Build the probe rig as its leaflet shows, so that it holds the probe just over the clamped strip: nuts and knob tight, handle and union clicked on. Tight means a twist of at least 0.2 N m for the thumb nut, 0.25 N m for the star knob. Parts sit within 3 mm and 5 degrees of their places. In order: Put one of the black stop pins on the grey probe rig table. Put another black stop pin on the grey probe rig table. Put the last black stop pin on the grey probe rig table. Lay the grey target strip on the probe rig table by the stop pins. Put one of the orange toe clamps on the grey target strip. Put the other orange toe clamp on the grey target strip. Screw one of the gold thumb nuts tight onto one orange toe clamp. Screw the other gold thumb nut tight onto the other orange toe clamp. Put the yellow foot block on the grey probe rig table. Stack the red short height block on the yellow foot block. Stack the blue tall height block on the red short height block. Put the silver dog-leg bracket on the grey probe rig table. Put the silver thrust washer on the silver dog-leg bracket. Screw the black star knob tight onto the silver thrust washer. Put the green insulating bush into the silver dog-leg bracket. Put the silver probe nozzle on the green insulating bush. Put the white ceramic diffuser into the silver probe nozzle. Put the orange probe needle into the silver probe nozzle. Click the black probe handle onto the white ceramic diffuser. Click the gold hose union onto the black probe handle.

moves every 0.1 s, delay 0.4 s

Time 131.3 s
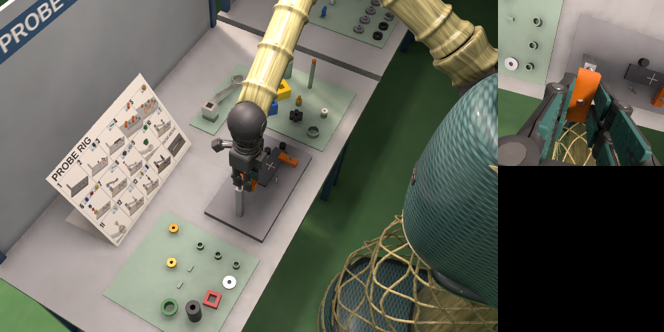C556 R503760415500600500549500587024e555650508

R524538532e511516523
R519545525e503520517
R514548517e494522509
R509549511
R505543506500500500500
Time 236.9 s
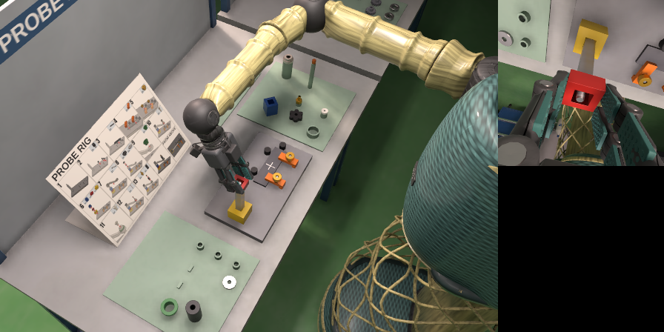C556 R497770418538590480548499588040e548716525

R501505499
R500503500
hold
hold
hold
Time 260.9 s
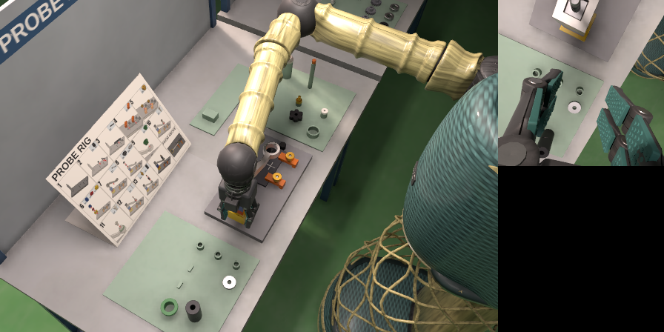C556 R496772390501600500593500464054e535705504

R493546472499496501500e493530471
R495545478500497501500
R497538487500497501500
R499528495
R500515499
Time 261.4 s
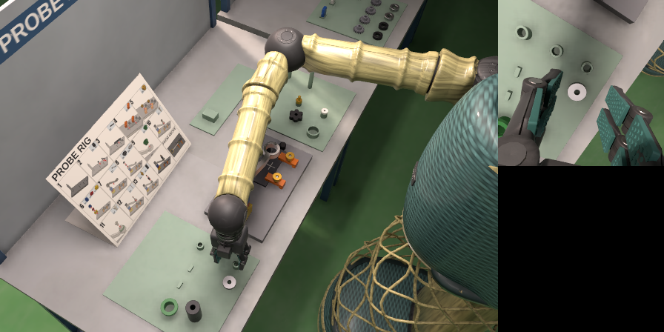C556 R492793371501600500596499471054e528718484

hold
hold
R500505501499500500500
R501511501
R501513501
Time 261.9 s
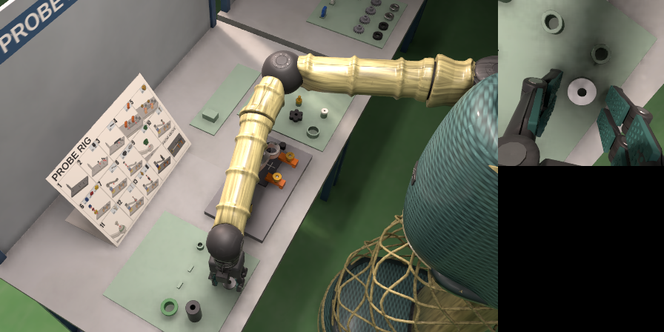C556 R490810364501600501597499475054e526727476

R500511500
hold
R501502500
R501500500500500500469
hold
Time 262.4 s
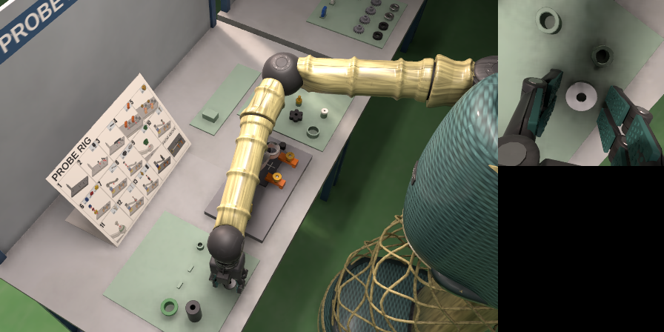C556 R490814364501600500597499475054e527729477

hold
hold
R500499500
R500486500500499500500
R500469501500498500500
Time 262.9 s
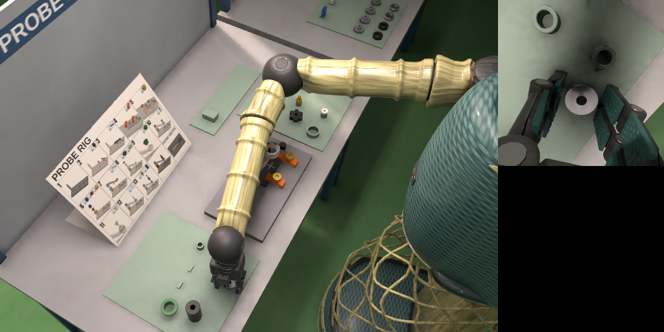C556 R490815364500600500597500475036e527730476

R501454503500497500500e500478510
R502447506500496500500
R502445510500495500500
R502445514500495499500
R503447520500496499500
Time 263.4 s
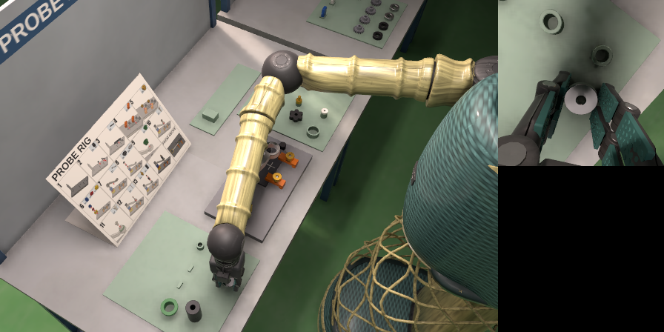C556 R490807365500600499597500477035e527724479

R503450525501495499500e508473524
R504453531501495500500e511478530
R505458537500496499500e514479534
R506465543500496499500e517481538
R507472548501495499500e520486541
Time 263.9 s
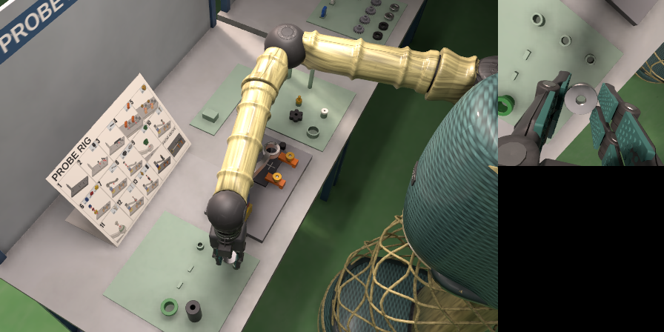C556 R492781371500600499599500484035e528711486

R507480552501495500500
R507489554501495499500
R507502552501496499500
R506513546501496499500e524509538
R504520530e515513523
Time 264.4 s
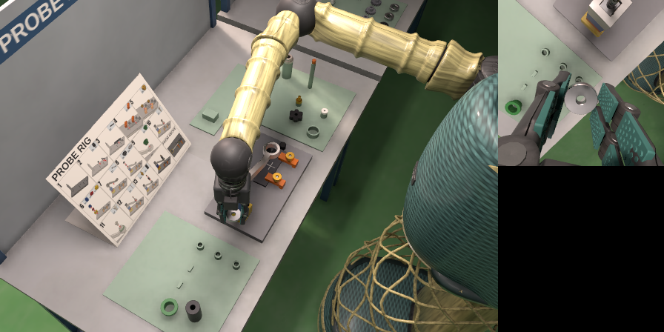C556 R494759395500600499600500494035e539699510

R502521513e506513510
R500514502500499500500
hold
hold
hold
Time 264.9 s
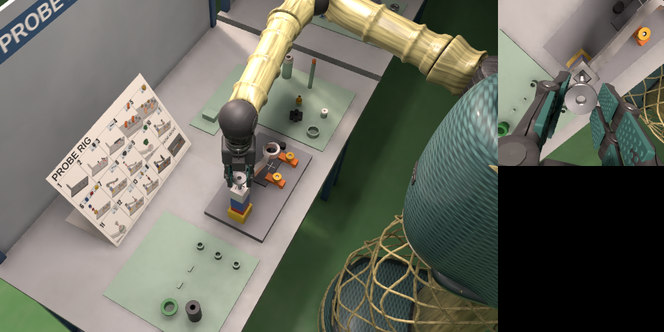C556 R497762416501600500600499500035e548702525

R500504500
R501508499
R501511500
R500513500
R500516500
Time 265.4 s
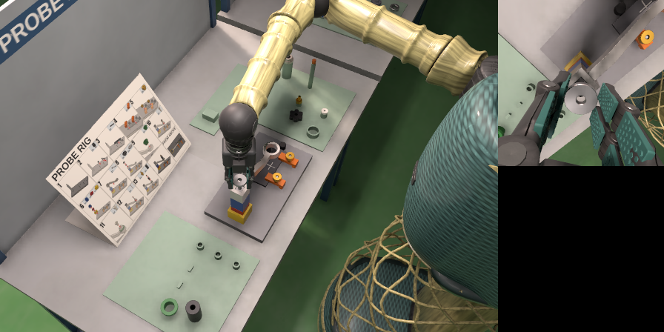C556 R497766417501600500600499501035e549704526

R500515499
R500509499
hold
R501501500
hold
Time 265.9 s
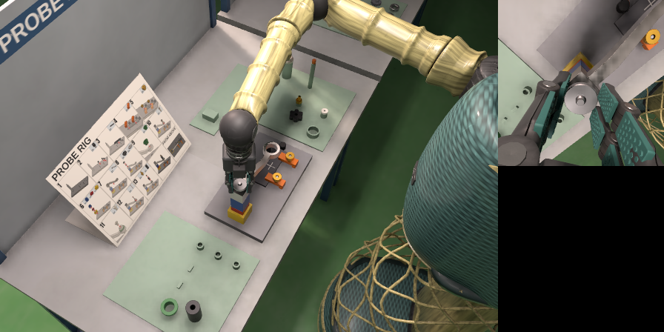C556 R497773417501600500600499501035e548708526

R500501500500500500514
hold
hold
hold
R500498500
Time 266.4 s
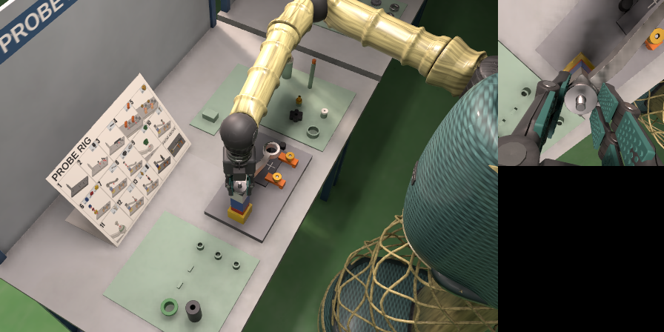C556 R497774417501600500600499501035e548708526

R501486502500501500500
R504473506e505487505
R511469519500501500500e514487516
R517475533500502500503e526489530
R522487544e534494537
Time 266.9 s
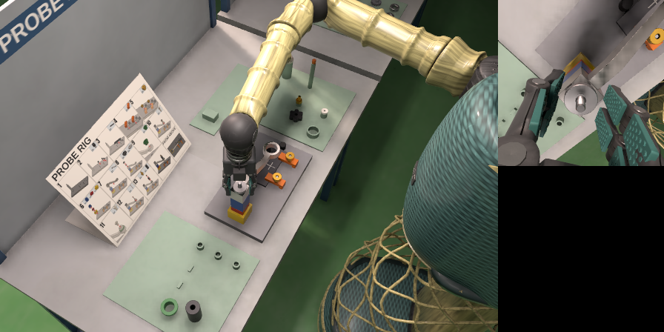C556 R497774417501600500600499501050e548708526

R524499547500502499507e537502538
R523506547501502499500e539505538
R523511546501502499503
R524515546500502499500
R524516546500502500503
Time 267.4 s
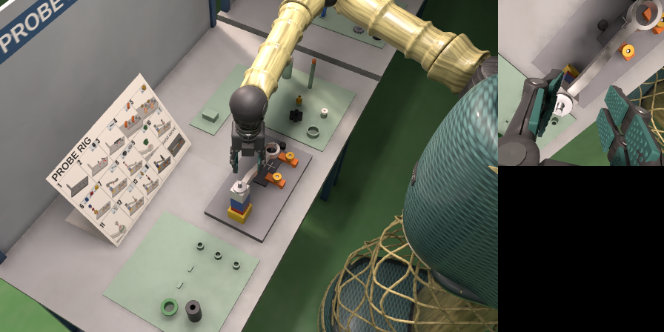C556 R504762430500600499600500498053e559702538

R523517545501502500500e545512530
R522519544501502500503
R522521543500502499500
R522521543500502499500
R522522543501502500500e547511520
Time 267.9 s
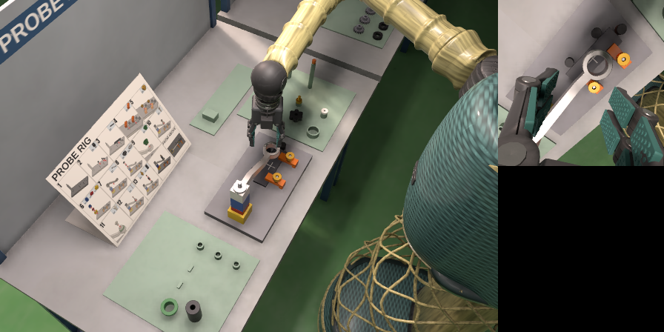C556 R518769458500600499600500494063e586707560

R522523542501502500500e547512517
R521524541500502500500e548511515
R521525541500502500500
R521526541501502500500
R521528540501502500500
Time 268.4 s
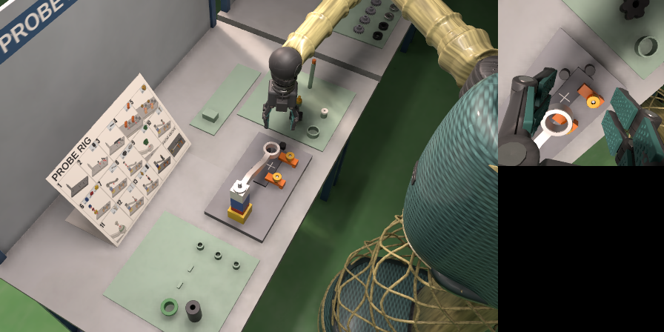C556 R530781481500600500600500491066e612713572

R519529537500502500500
R517529533500502500500e535510504
R511526522
R505521511501501500500
R501512503
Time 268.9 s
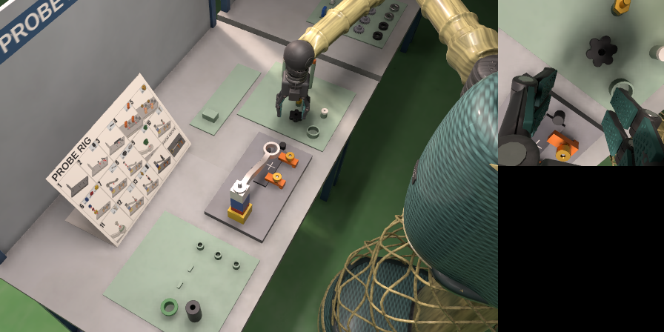C556 R541795504500600500599500487066e636716577

hold
hold
hold
R499506499
R499513499
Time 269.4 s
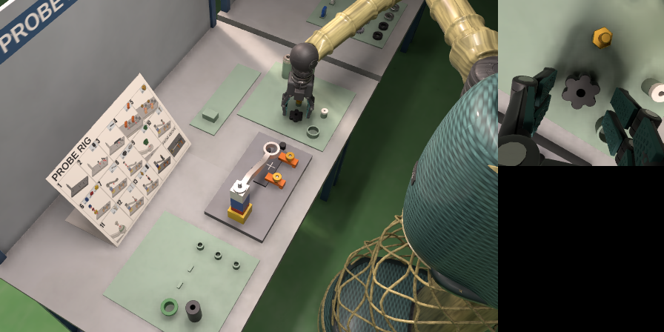C556 R545806512501600500599499485066e642719578

R500515500
R500513500
R500508499
hold
hold
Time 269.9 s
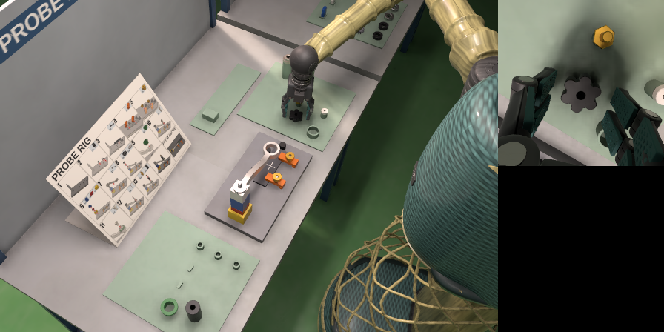C556 R545809512501600500599500485066e641720578

R500499500500500500465
R500500500
hold
hold
R499498499500499500500
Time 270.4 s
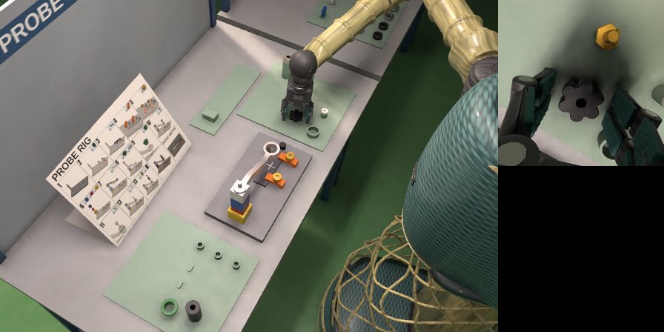C556 R545813512500600500599500485066e640721578

R498486495500495500500
R496472490500491500500
R491465481500486500500
R486466472500482500500e475493497
R483469467500481499500e468495496
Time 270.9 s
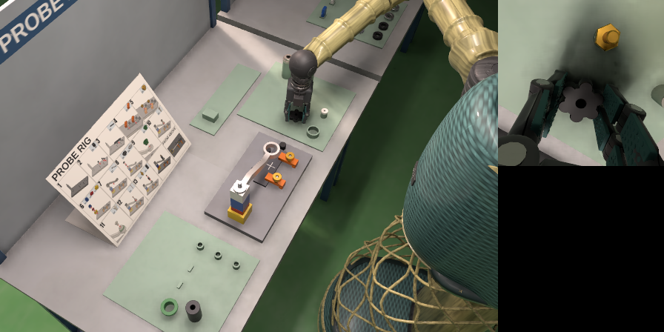C556 R545812512501600500599499486044e640721578

R482472465500481499500e463494494
R482474463500480500500e459492491
R481475462500480500500e458492490
R481476461500481500500
R481477461499481500500
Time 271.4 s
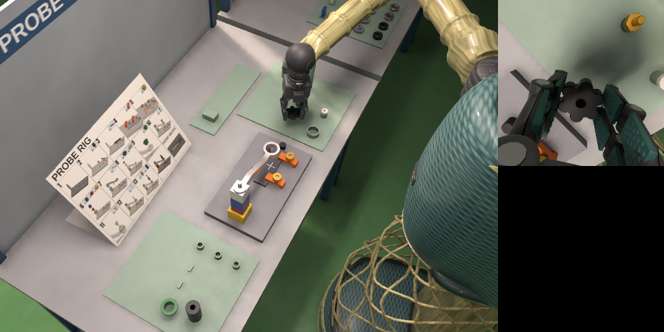C556 R538795499501600500599499516044e626716576

R481478461499480500500
R481479461500481500500e457492482
R480480461500481500500e456493479
R480481460500480500500e458491479
R480481460500480500500e458490476
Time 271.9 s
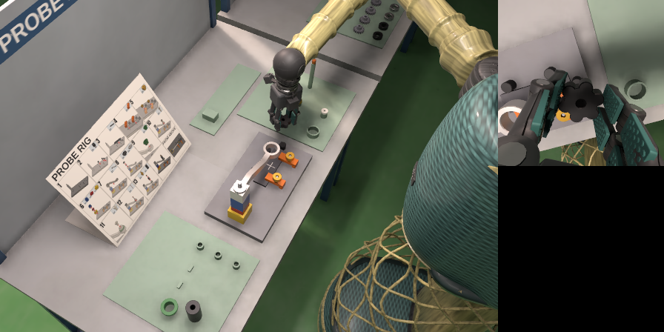C556 R529783481501600500588499547044e608712571

R481483460500481500500e459492474
R480482460499481500500e461492473
R479482459499481500500e462491472
R480485460500481501500e463492470
R480485459500480501500e465493470
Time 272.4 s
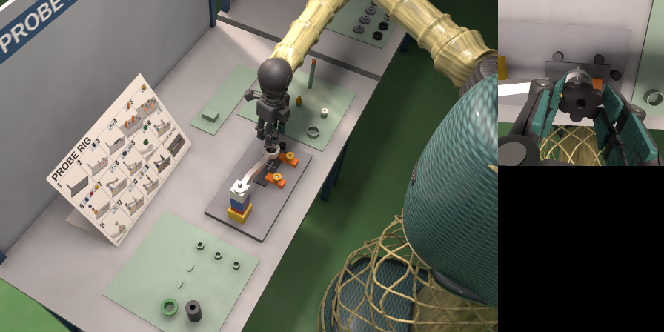C556 R519772460501600501565499576044e585707559

R479486459499480500500
R479487459499481500500
R479490459500481500500
R481495460500482501500e471498466
R486506472500487501500e481506478
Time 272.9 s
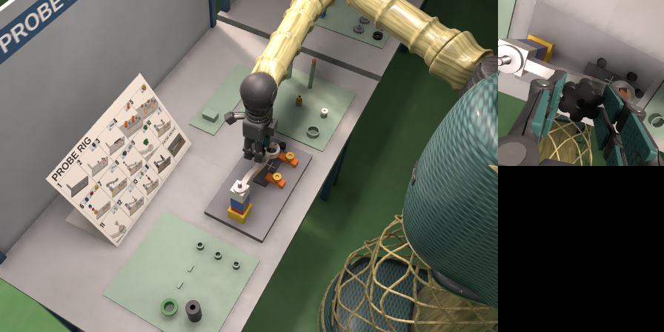C556 R508763438501600501534499594044e565702544

R493514486500493501500e490511489
R498512497499497500500e497508497
hold
hold
hold
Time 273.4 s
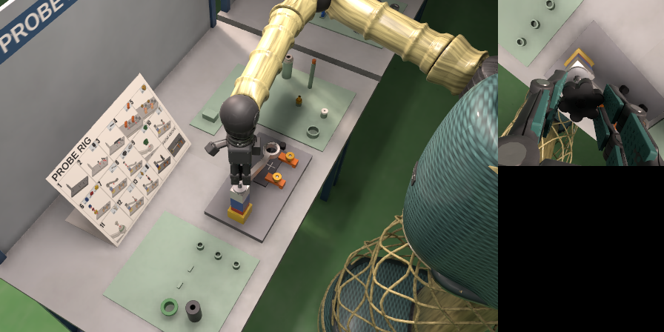C556 R497761417501600501501499600044e548702525

R501503500
R501507501500500501500
R501511500
R501512499
R500508499
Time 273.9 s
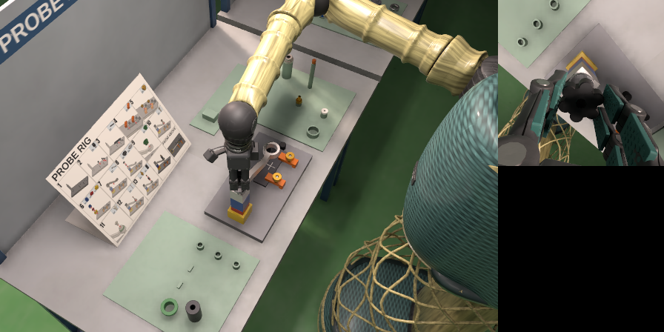C556 R497763417501600500499500600044e548702526

hold
hold
R501501500500521500500e500502500
R501501500500543500500
R501501500501552500500
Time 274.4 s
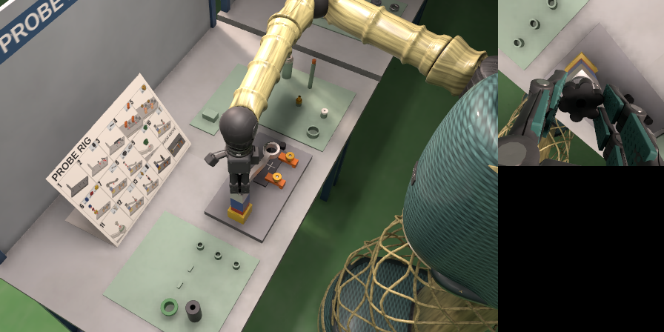C556 R497768417501600501499499600044e548704526

R501501500501552500500e499498498
R501501500501552500500
R501501500501552500500e499498498
R501501500501552500500
R501501499501553500500e499499499
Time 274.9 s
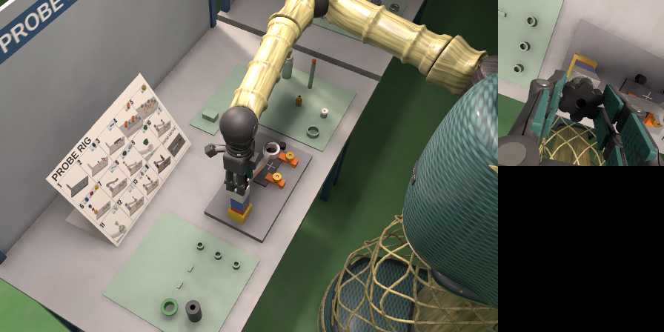C556 R497768417500600500547499588044e548703526

R501501499501552500500
R501501499501552500500
R501501499501552499500e499496498
R501501499501552499500
R501501499501552500500e499497498
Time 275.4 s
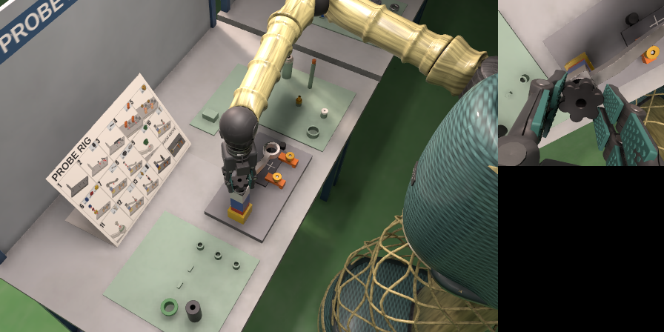C556 R497768417500600500599500512044e549703526

R501501499501552500500
R501501499500552499500e499498498
R500501499500552500500
R500501499501552500500e499496498
R500501499501552499500
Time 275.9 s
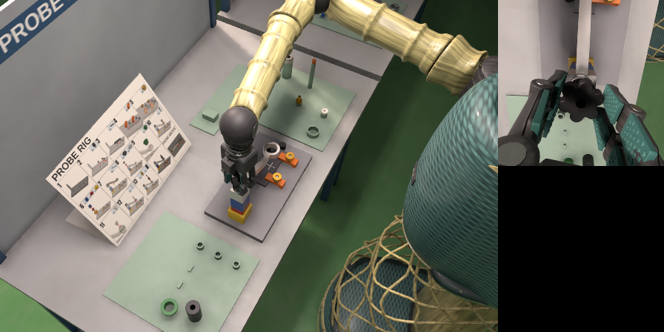C556 R497768417500600500566500425044e549700526

R500500499500552499500e500496499
R500500499501551500500e500497500
R500500499501551500500
R500500499500552499500
R500500500500552500500e500496499
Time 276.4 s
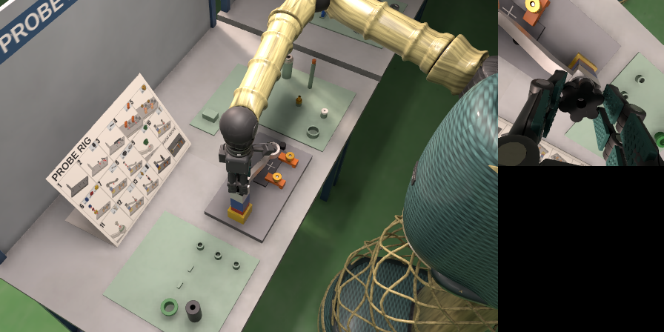C556 R497768417500600500476500403044e549698525

R500500500501552500500
R500500500500550499500
R500500500500534500500e500497499
R500500499500514500500
R500500500500503499500
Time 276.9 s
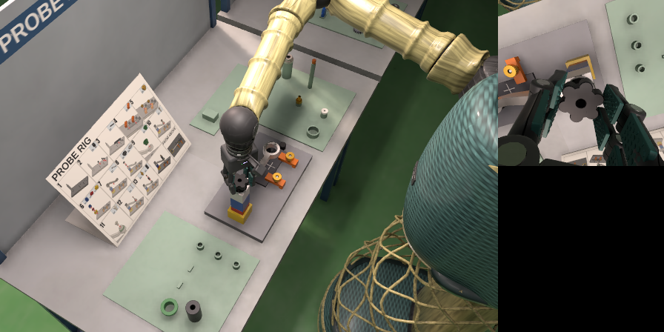C556 R497768417500600500407500464044e549696525

hold
R500500500500500499514
hold
hold
R500500499
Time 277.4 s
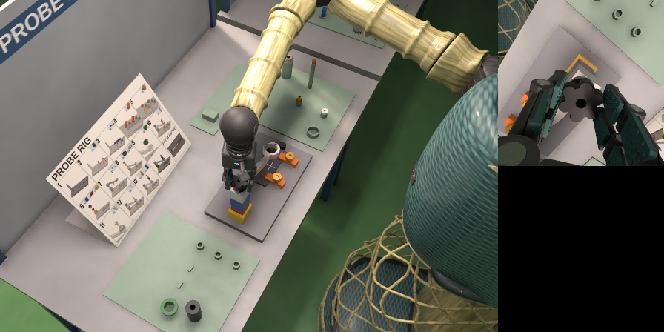C556 R497768417500600500401500513044e549694525

R500500499500499500500
R500500499500482500500
R501500500500461500500
R500500500500450500500e500507502
R500500500500448500500
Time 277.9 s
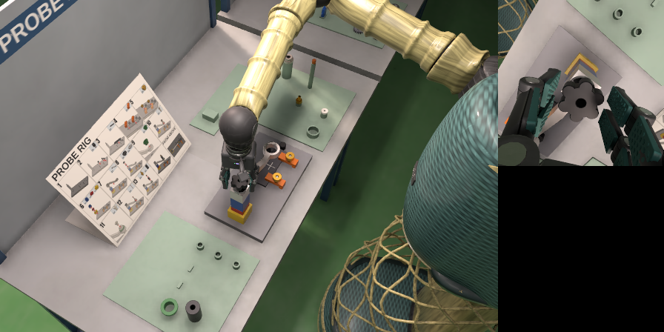C556 R497768417501600500401501513058e549694525

R500500500500448500500
R500500499500448500500e500507502
R501500499500448500500
R501500500500447500500
R500499500499447500500e500504500
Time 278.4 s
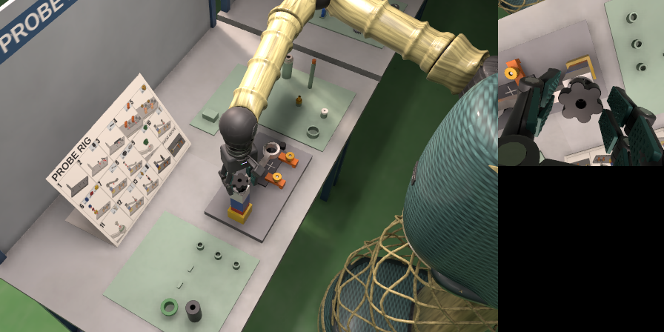C556 R497768417501600500419501441058e549696525

R500499499499448500500
R500500500500448500500e500506501
R500500500500447500500
R500501500500447500500
R500500499500448500500e500504501
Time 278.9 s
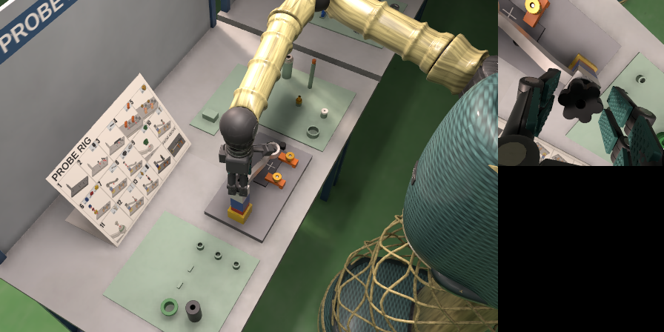C556 R497768417501600500494500400058e549699525

R500500499500448500500
R500500500500448499500e500505501
R500500500500447499500
R501500500499447500500
R500499500499448500500e500504500
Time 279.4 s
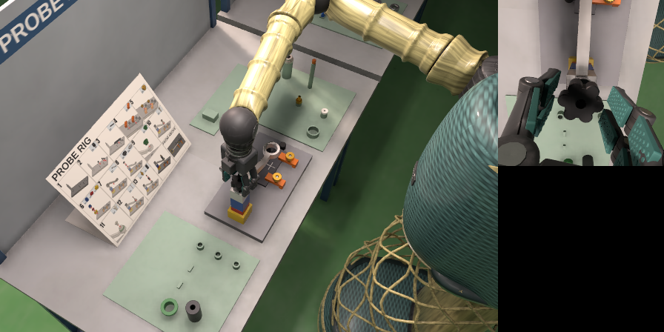C556 R497768417500600501580500439058e548701525

R500499500500448500500
R500500499500448500500e499504499
R500500499500448500500
R500500500500447500500e499504499
R500500500500447500500
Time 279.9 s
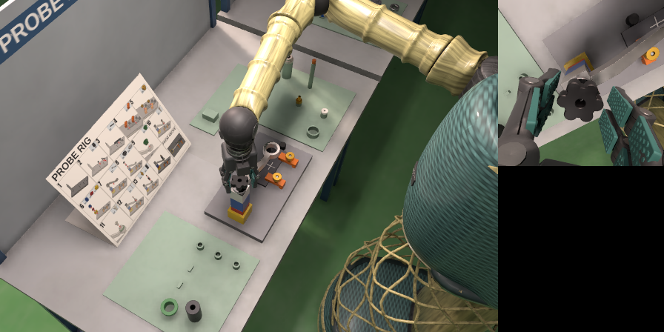C556 R497768417501600500595499532058e549703526

R500501500500448500500e500503500
R500500500500447500500
R500499500500447499500e499504499
R500499499500448499500
R501501499500448500500
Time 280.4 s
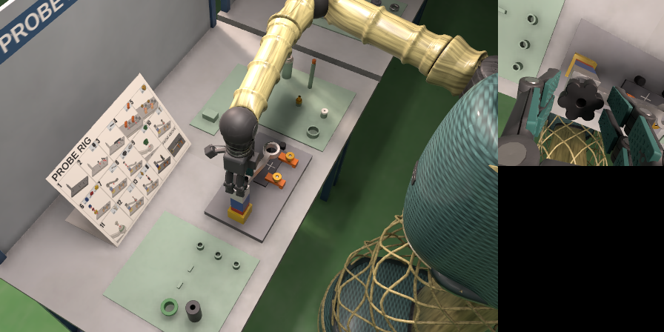C556 R497768417501600501526499597058e548704526

R500500500500458500500e501504502
R500499500500478500500
hold
R500500500500499500500
hold
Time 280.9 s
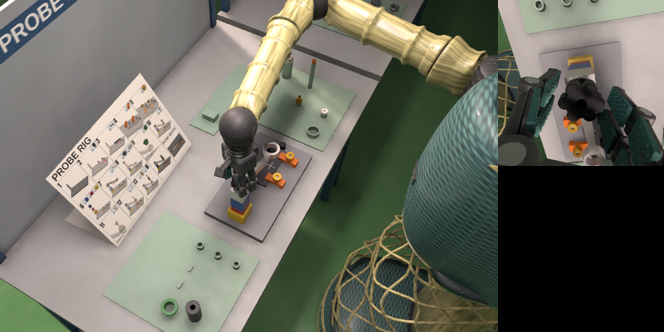C556 R497769417501600501434500575058e548705526

hold
R500500499500501500473
hold
R500500499500500500500
hold
